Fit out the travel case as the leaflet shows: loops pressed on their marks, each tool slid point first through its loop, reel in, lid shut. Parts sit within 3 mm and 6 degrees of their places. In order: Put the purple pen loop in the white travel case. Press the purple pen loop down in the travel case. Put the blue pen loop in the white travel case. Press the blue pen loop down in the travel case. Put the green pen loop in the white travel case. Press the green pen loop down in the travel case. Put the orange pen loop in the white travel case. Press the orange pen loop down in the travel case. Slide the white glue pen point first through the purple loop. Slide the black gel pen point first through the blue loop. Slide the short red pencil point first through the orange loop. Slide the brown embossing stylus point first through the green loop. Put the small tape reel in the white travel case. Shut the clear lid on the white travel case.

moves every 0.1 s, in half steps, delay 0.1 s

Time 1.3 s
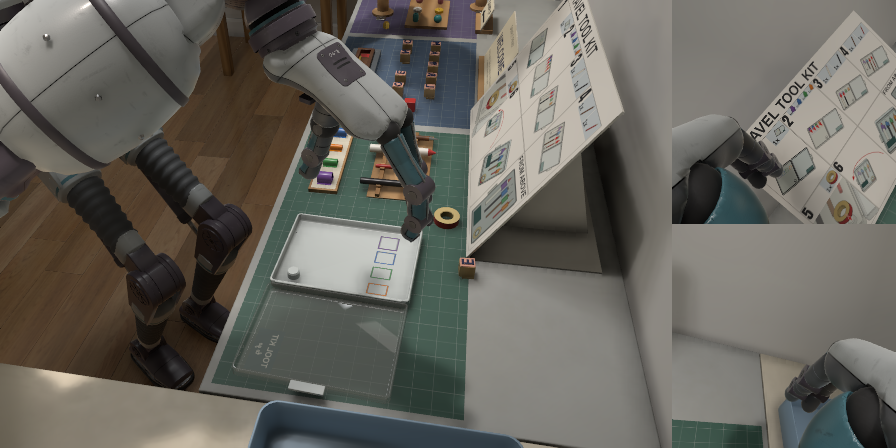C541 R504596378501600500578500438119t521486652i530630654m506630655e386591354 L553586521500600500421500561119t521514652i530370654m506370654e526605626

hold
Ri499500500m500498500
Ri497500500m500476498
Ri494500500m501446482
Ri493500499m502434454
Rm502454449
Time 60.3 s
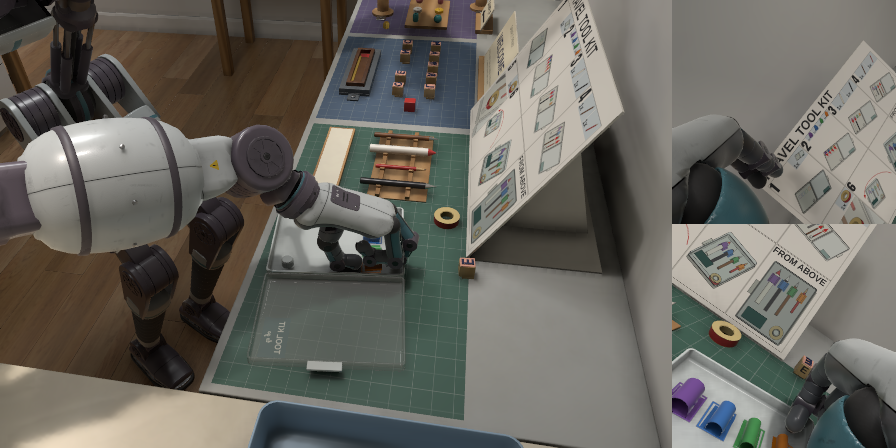C541 R509656407517598499598483490014t524533633i526583635m509554591e375581355 L553566521500600500421500561119t521514652i530370654m506370654e526585625

hold
Rm500500501
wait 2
R500500502
R499500504
R499500504
R497500503
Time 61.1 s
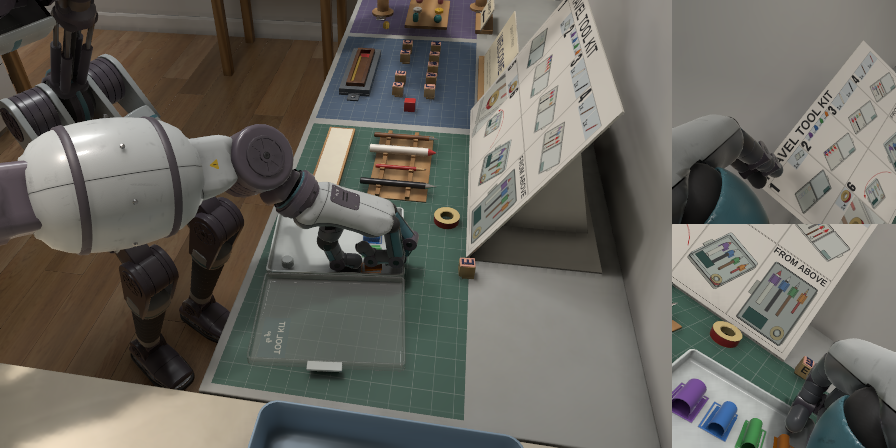C541 R509656407517598499598483490014t524533633i526583635m509554593e375581355 L553566521500600500421500561119t521514652i530370654m506370654e526585625

R495500503
R494500501
R494498499
R496500499
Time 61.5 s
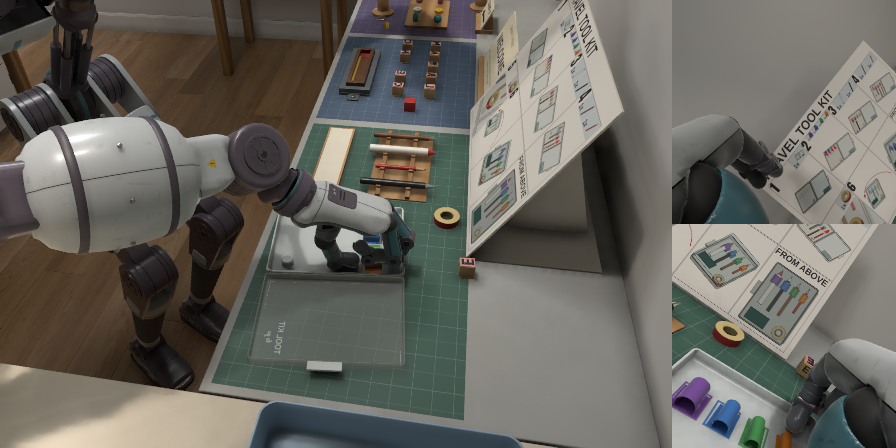C541 R508656408517598499598483490014t524533633i526583635m509554593e375581355 L553566521500600500421500562119t521514652i530370654m506370654e526585625

R498500501
hold
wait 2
R502500499
R504500499e504490499
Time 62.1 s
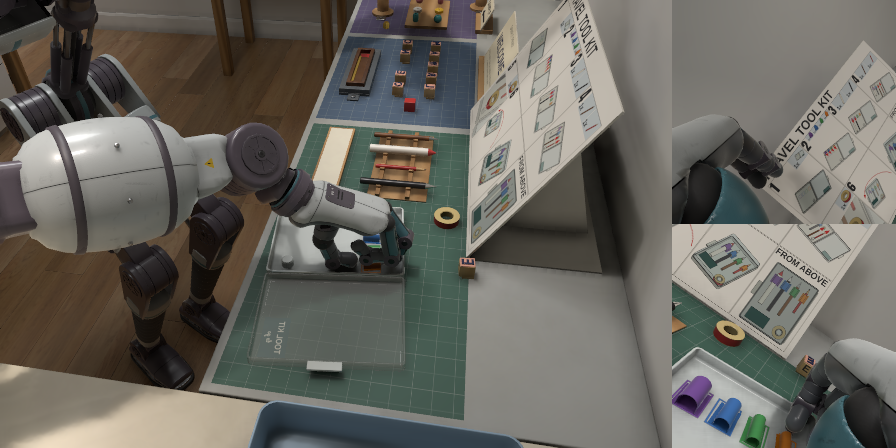C541 R507656408517598499598483490014t524533633i526583635m509554593e374581355 L553566521500600500421500561119t521514652i530370654m506370654e526585625

Re502492499
R502500500
hold
hold
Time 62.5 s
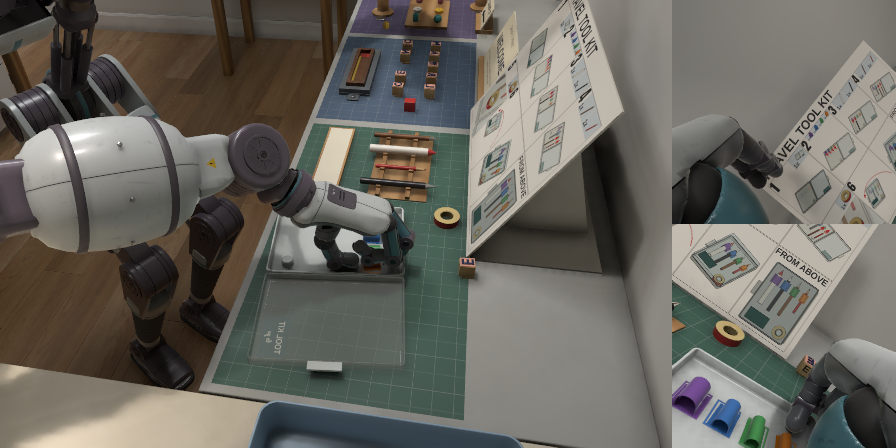C541 R508656408517598499598483490014t524533633i526583635m509554593e375580355 L553566521500600500421500561119t521514652i530370654m506370654e526585625

R500496498501500504500
R501492496500500508500
R501492496500500510500
R500494498502500511500
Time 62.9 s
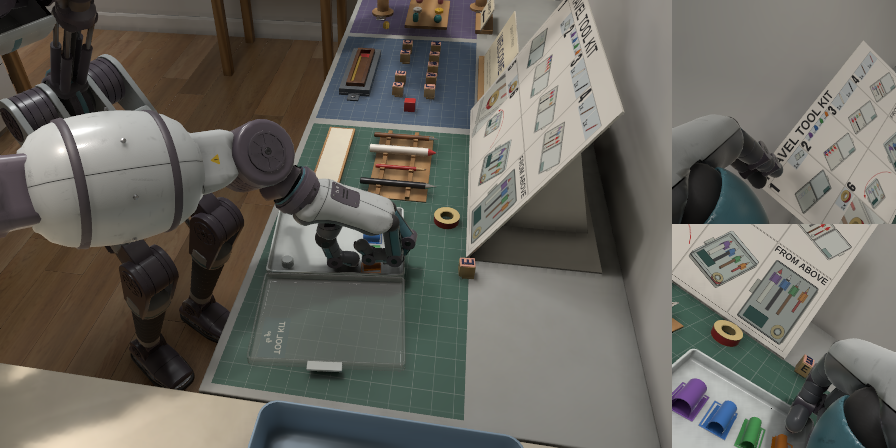C541 R508655407514599499599486490014t524533633i526583635m509554593e376578355 L553566521500600500421500561119t521514652i530370654m506370654e526585625

R498494500502502511500
R494496499499502512500
R490496500499500512500
R489494502500500510500
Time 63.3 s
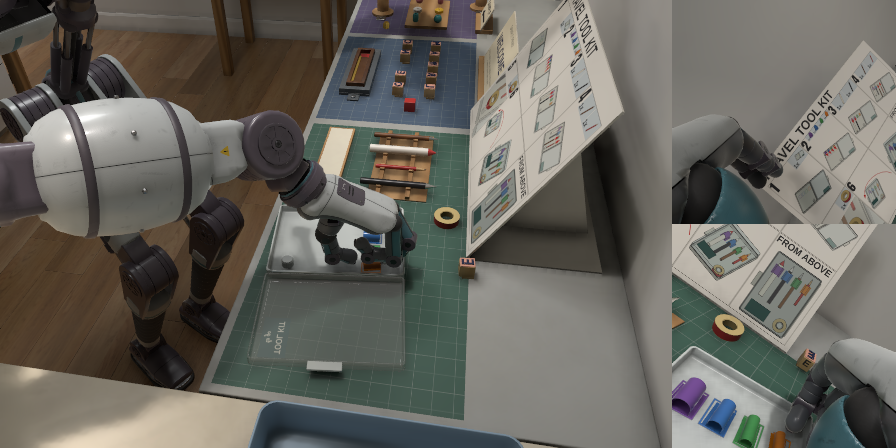C541 R507654407505600500599495489014t524533633i526583635m509554593e379575355 L553566521500600500421500561119t521514652i530370654m506370654e526585625

R492498500501500506500
hold
hold
R500498500
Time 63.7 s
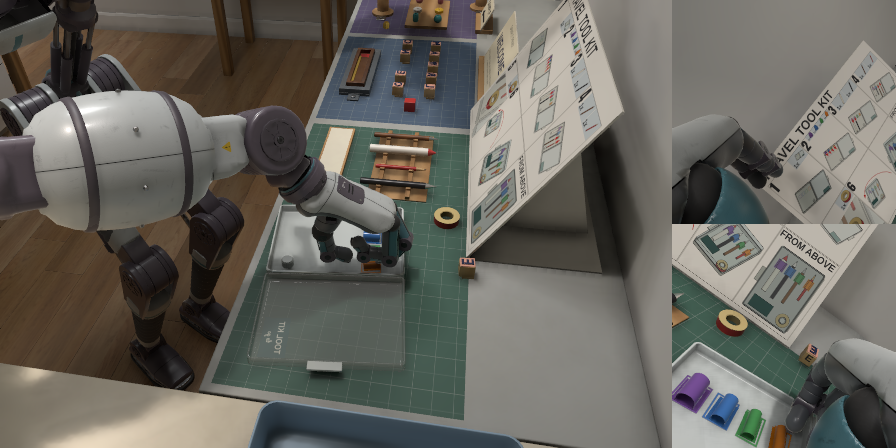C541 R505654407502600500599498489014t524533633i526583635m509554593e380573355 L553566521500600500421500562119t521514652i530370654m506370654e526585625

hold
hold
R501502504500496498500
R500502508499490496500
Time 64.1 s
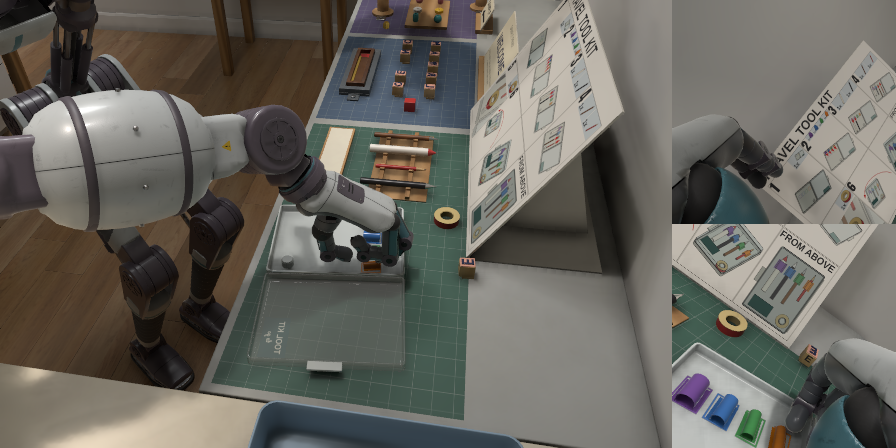C541 R505653407502600500599498489014t524533633i526583635m509554593e380572355 L553566521500600500421500561119t521514652i530370654m506370654e526585625

R500502510499488494500
R500502510501488494500
R500504510501490496500e496496499
R500508510500492498500
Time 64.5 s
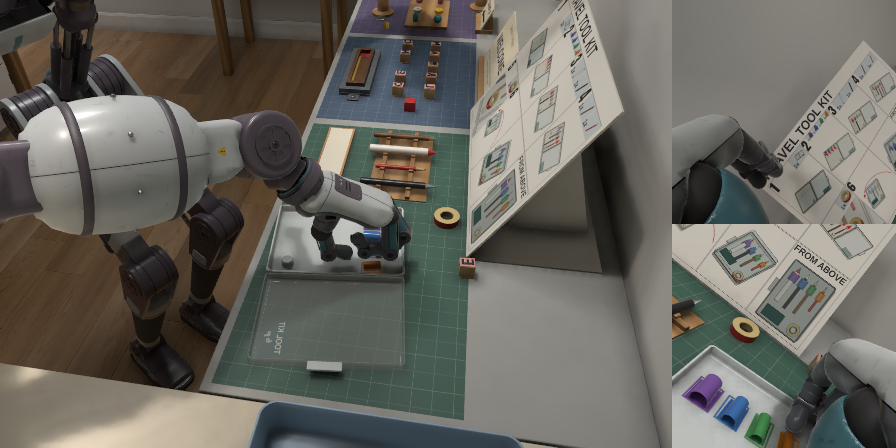C541 R505654409506600500600494498014t524533633i526583635m509554593e378573355 L553566521500600500421500562119t521514652i530370654m506370654e526585625

R501512506500494498500
R500514502
R500510500
R500504500
